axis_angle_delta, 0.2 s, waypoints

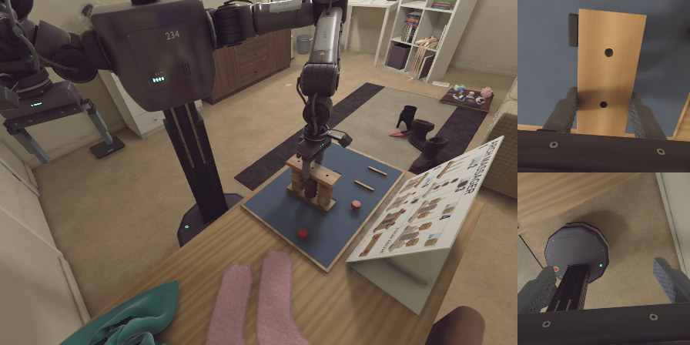R 368 -249 397, 0 0 -100, 0 -100 0, 110. L 452 296 141, 0 0 -100, 35 -94 0, 54. Base. Camera 901 -57 662, -68 26 -68, 43 90 -9

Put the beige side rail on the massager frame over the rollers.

right position: 0.0 0.0 0.0
left position: 0.0 0.0 -0.9; gripper: 4.4
base: 0.0 0.0 0.0
